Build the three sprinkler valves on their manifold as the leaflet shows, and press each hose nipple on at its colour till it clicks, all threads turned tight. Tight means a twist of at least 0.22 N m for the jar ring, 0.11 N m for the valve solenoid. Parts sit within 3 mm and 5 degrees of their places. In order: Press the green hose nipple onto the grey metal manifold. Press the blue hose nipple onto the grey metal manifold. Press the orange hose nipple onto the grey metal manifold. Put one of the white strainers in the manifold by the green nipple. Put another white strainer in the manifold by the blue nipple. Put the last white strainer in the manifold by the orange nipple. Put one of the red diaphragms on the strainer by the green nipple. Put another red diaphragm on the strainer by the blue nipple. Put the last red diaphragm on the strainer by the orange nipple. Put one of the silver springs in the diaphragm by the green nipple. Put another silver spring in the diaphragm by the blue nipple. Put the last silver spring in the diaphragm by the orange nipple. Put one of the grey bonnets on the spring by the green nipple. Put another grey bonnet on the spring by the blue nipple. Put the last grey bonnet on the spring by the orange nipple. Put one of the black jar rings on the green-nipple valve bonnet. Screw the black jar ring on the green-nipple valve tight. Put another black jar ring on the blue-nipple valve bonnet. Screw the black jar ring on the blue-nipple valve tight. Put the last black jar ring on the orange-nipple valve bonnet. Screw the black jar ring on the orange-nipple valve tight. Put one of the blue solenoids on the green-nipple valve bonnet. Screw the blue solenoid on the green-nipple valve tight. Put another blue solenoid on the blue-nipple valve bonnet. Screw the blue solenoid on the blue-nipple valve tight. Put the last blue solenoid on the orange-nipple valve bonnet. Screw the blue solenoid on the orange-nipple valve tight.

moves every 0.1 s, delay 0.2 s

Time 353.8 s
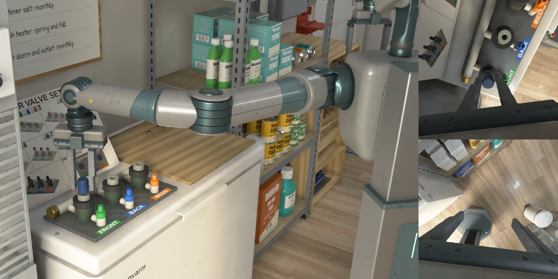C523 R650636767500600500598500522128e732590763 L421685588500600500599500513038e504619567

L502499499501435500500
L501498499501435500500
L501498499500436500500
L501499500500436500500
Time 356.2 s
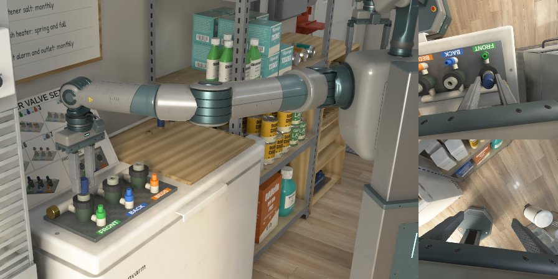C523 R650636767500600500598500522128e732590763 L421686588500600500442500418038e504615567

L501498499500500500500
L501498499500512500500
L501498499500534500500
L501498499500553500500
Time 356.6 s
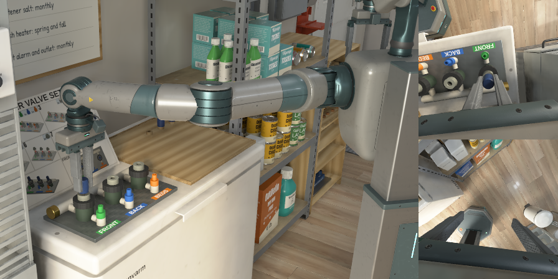C523 R650636767500600500598500522128e732590763 L421685588500600500442500419027e504615567

L501498500500562500500
L501498500500564500500
L501498500500565500500
L501498500500565500500
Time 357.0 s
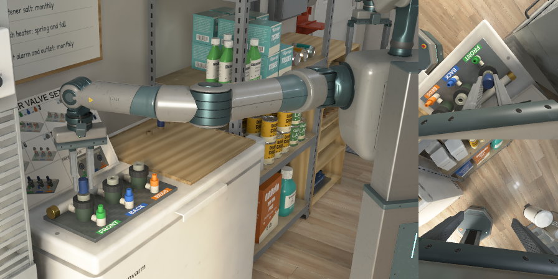C523 R650636767500600500598500522128e732590763 L421686588500600500405500470027e504615567

L502498500500565500500
L502498499500564500500e499508500
L502498499500565500500
L502498499500565500500
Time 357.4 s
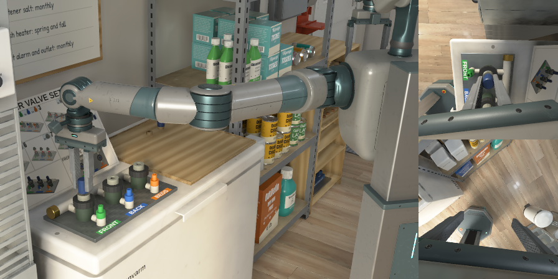C523 R650636767500600500598500522128e732590763 L421686588500600500419500558027e504617567

L502498499500565500500
L502498499500564500500
L502498499500564500500
L502498499500565500500
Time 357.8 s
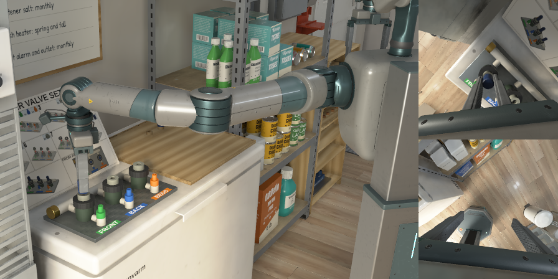C523 R650636767500600500598500522128e732590763 L421686588500600500477500597027e504619567

L502498499500565500500
L502498499500565500500
L502498499500564500500
L502498499500564500500
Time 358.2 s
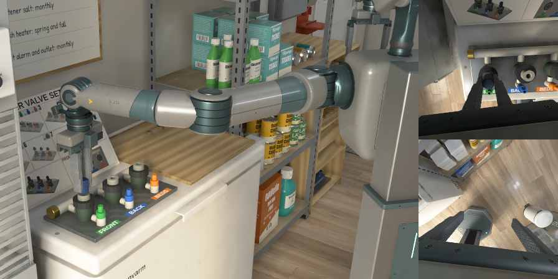C523 R650636767500600500598500522128e733590763 L421686588500600500564500577027e504619567

L502498499500565500500
L502498499500565500500
L502498499500565500500
L502498498500565500500
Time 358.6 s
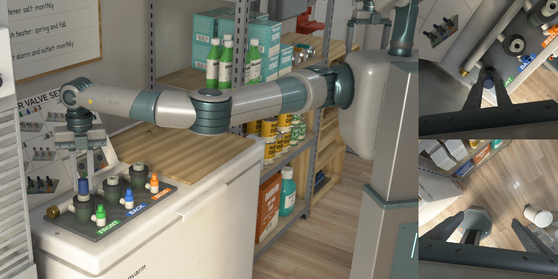C523 R650636767500600500598500522128e732590763 L421686588500600500600500505027e504620567

L502498498500565500500
L501498498500565500500
L501498499500564500500
L501498499500564500500
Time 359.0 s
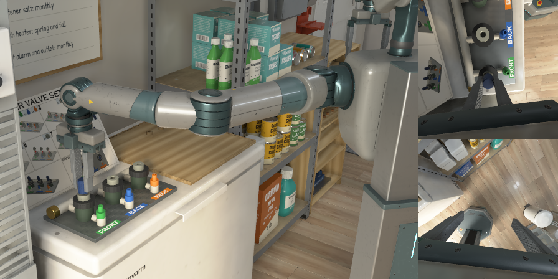C523 R650636767500600500598500522128e732590763 L421686588500600500579500438027e504620567

L501498499500565500500
L501498499500553500500
L501498499500531500500
hold
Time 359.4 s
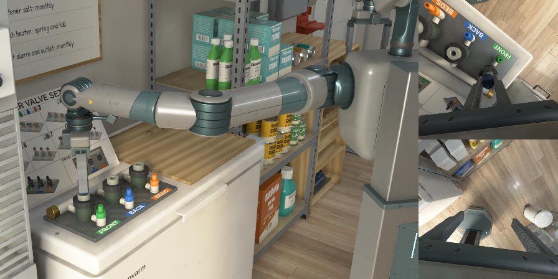C523 R650636767500600500598500522128e732590763 L421686588500600500509500400027e504620567

hold
hold
L501498499500500500511
hold
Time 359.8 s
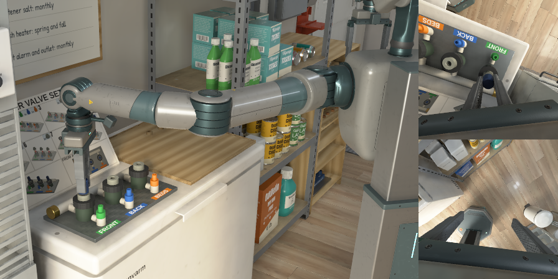C523 R650636767500600500598500522128e732590763 L421686588500600500492500400027e504620567

hold
hold
L501499500500496500500e500503501
L501499499500477500500e499504501
L501499499500456500500
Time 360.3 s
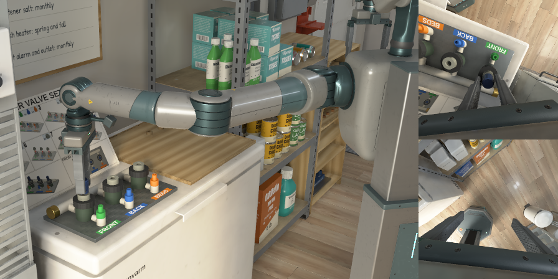C523 R650636767500600500598500522128e732590763 L421686588500600500493500400038e504620567

L501498499500441501500
L502499500500436501500
L502498500500435500500
L501499500500435500500
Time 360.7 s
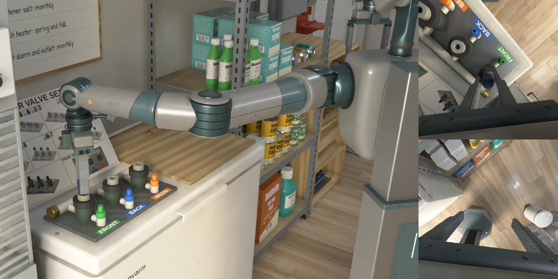C523 R650636767500600500598500522128e732590763 L421686588500600500554500416038e504621566

L501499499500436500500
L501499499500436500500
L502498499500435500500
L502498499500435500500
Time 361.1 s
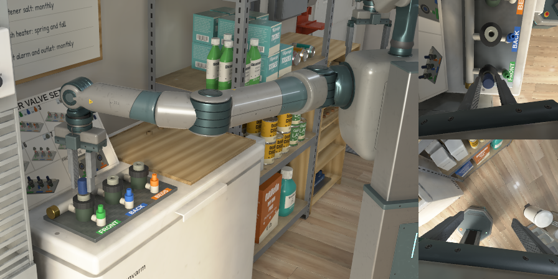C523 R650636767500600500598500522128e732590763 L421686588500600500598500482038e504620567

L501499499500435500500e500501501
L501499499500435500500
L501499500500435500500
L501498500500436500500
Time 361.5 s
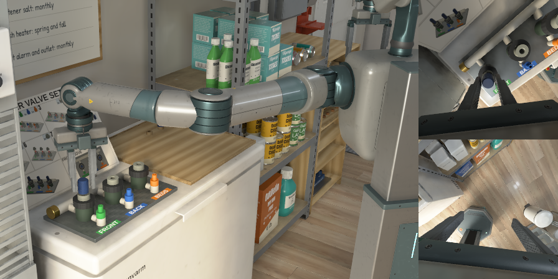C523 R650636767500600500598500522128e732590763 L421686588500600500580500560038e504620567

L501499500500436500500
L501499499500435500500
L501499499500435501500
L501499499500435501500e499502500
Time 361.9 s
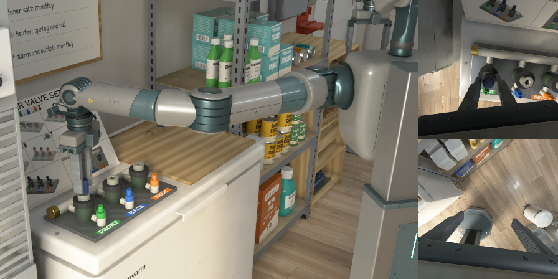C523 R650636767500600500598500522128e732590763 L421686588500600500510500599038e504618567

L502499499501436501500
L502499499501435500500
L501499499500435500500
L501498500500435500500
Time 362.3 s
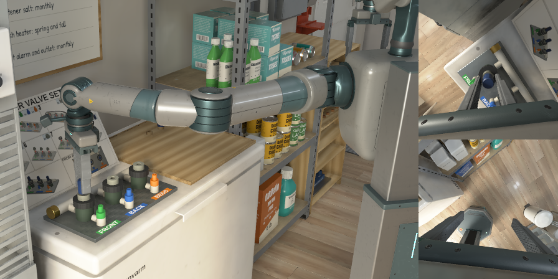C523 R650636767500600500598500522128e732590763 L421686588500600500434500575038e504619566

L501498500500436500500
L502498499500436500500
L502499499500435500500
L501499499500435501500
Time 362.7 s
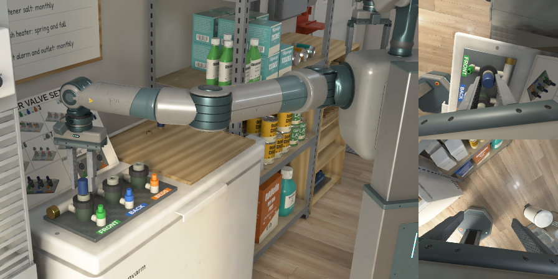C523 R650636767500600500598500522128e732590763 L421686588500600500400500503038e504617567

L501499499500435501500
L501499499500439501500
L501499500501458500500
hold
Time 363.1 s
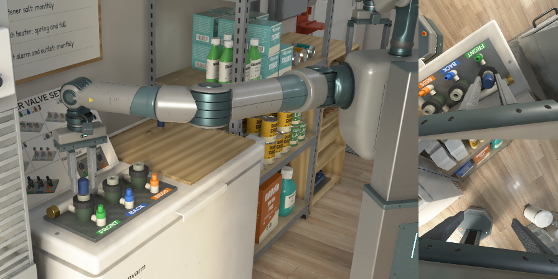C523 R650636767500600500598500522128e732590763 L421686588500600499429500429038e504615567

hold
hold
hold
L502498499500500500485
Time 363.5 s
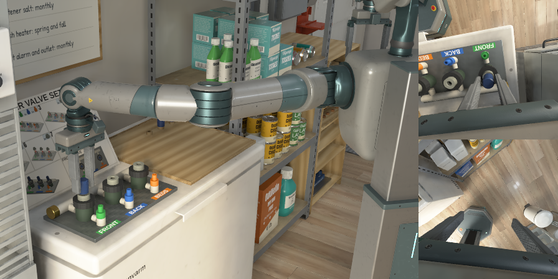C523 R650636767500600500598500522128e732590763 L421686588500600500443500418038e504615567

hold
hold
hold
L501499499500512500500
L501499499500534500500
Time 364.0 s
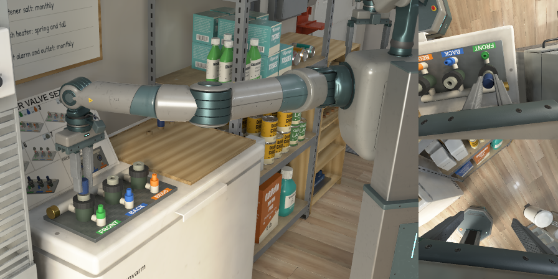C523 R650636767500600500598500522128e732590763 L421686588500600500443500418027e504615567

L501499499500553501500
L501499499500562501500
L501499499500564500500
L501499499500565500500
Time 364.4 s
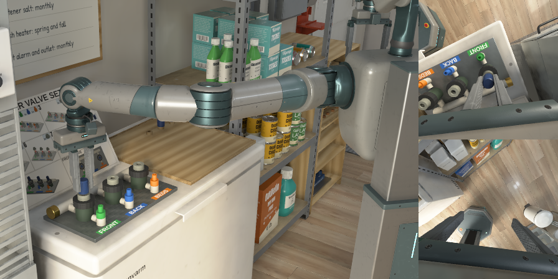C523 R650636767500600500598500522128e732590763 L421686588500600500418500443027e504616567

L501499499500565501500e501507499
L502499499500565501500
L502499499500564500500
L502499499500564500500
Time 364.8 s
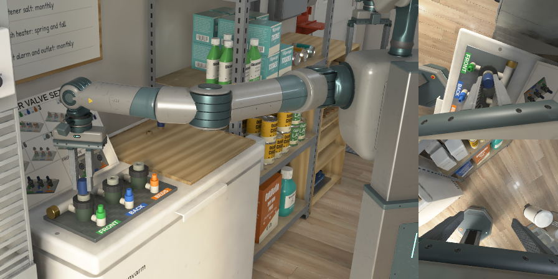C523 R650636767500600500598500522128e732591763 L421686588500600500405500531027e504618567

L502499499500565500500
L502499499500565500500
L502499499500565500500
L502499499500565500500
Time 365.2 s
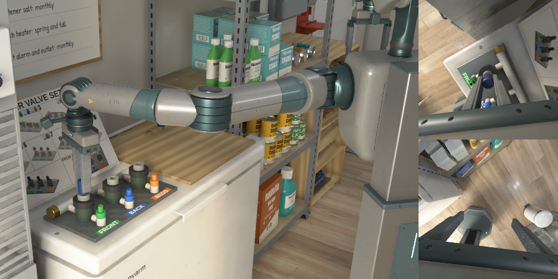C523 R650636767500600500598500522128e732590762 L421686588500600500448500586027e504618567

L502499499500565500500
L502499499500564500500
L502499499500564500500
L502499499500565500500
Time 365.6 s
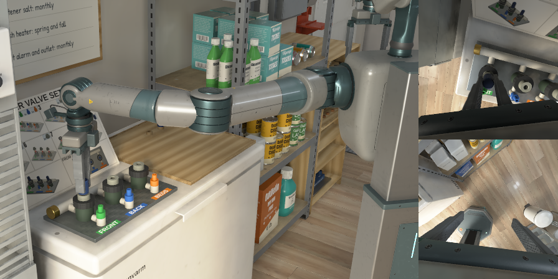C523 R650636767500600500598500522128e732590762 L421686588500600500528500596027e504619567

L502499499500565500500
L502499499500565500500
L502499499500564500500
L502499499500564500500
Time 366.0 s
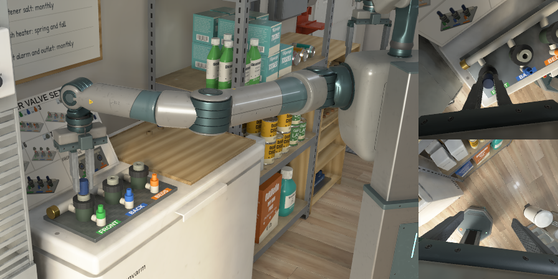C523 R650636767500600500598500522128e732590762 L421686588500600500589500545027e504620567

L502499499500565500500
L502499499500565500500
L502499499500565500500
L502498499500565500500
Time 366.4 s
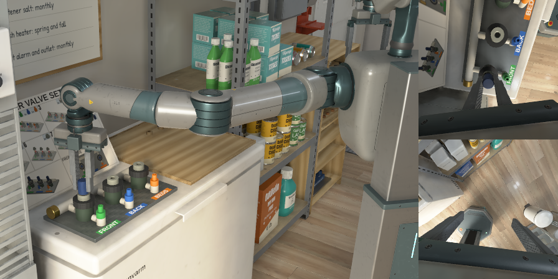C523 R650636767500600500598500522128e732590762 L421686588500600500594500466027e504620566

L501498499500565500500
L501498499500564500500
L501498499500552500500
L501498499500531500500
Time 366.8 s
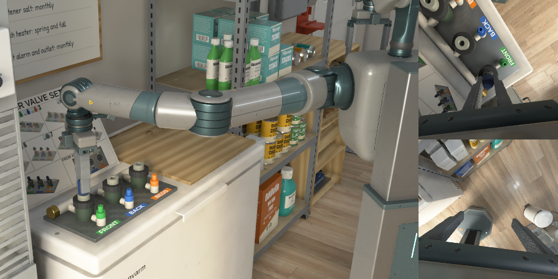C523 R650636767500600500598500522128e732590762 L421686588500600500538500408027e504620567

hold
hold
hold
L501498499500500500511
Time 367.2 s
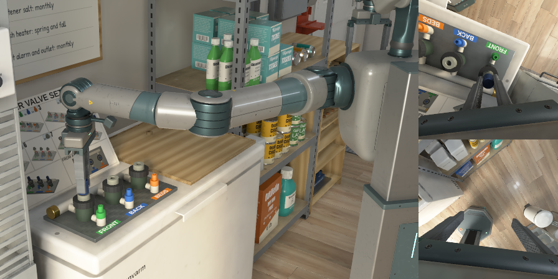C523 R650636767500600500598500522128e732590762 L421686588500600500492500400027e504621567

hold
hold
hold
L502499500500496500500
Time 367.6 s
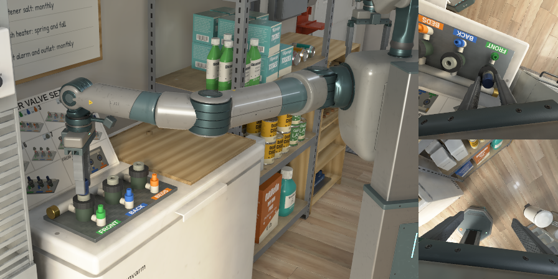C523 R650636767500600500598500522128e732590763 L421686588500600500492500400038e504621567

L502499499500477500500e500504500
L502499499500456500500
L501499499500443500500
L501499500500438500500
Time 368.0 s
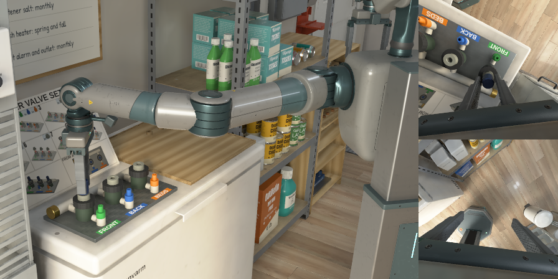C523 R650636767500600500598500522128e732590763 L421686588500600500517500401038e504621567

L501499500500437500500
L501499500500437500500
L501499499500437500500
L501498499500437500500
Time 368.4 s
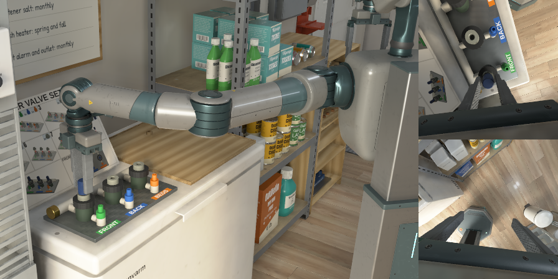C523 R650636767500600500598500522128e732590763 L421686588500600500582500443038e504621567

L501498499500437500500
L502498499500436500500e500501500
L502499499500436500500
L501499499500437500500
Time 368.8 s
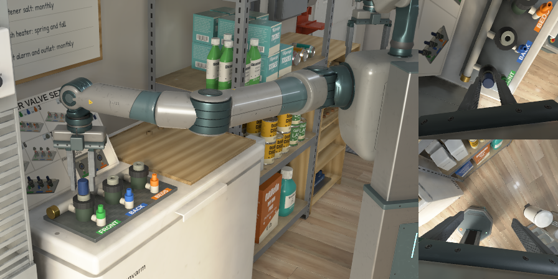C523 R650636767500600500598500522128e732590763 L421686588500600500600500509038e504620567

L501499499500437500500
L501499500500437500500
L502499500500437500500
L501499499500437500500
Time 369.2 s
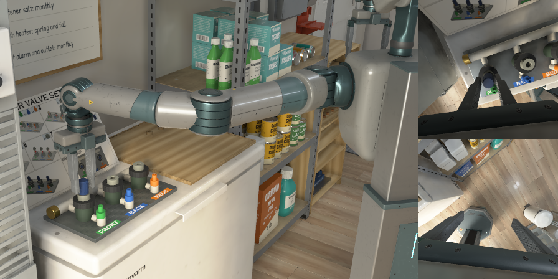C523 R650636767500600500598500522128e732590763 L421686588500600500554500584038e504620567

L501499499500437500500
L501499499500436500500
L501498500500436500500e500502501
L501498500500437500500
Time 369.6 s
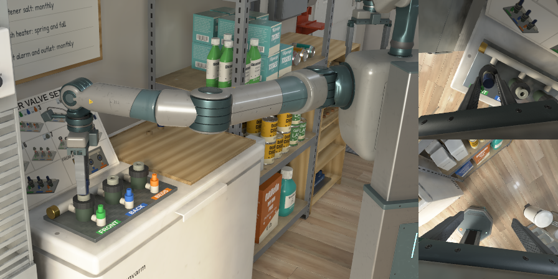C523 R650636767500600500598500522128e732590763 L421686588500600500477500597038e504618567

L501499500501437500500
L501499499501437500500
L502499499500437501500
L502498499500437500500
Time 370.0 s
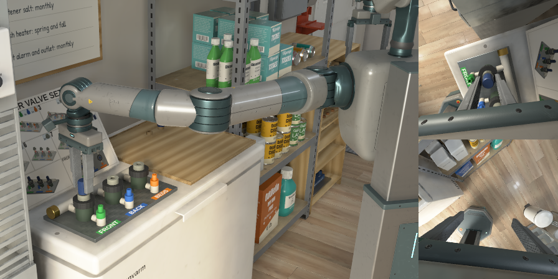C523 R650636767500600500598500522128e732590763 L421686588500600500419500559038e504619567

L502498499500437500500
L501499499500440500500
L501499500500459500500
L501499500500480500500
